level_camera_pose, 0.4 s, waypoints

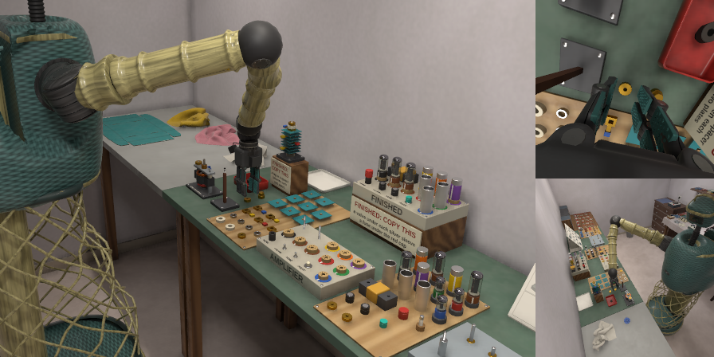R -49 766 1772, -1 100 -1, 83 1 55, 36. Base. Camera 819, 1 38 92, 100 -2 0
R488692693499600499583501555036 B500500500

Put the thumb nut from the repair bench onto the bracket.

R487699693500600500583500556036
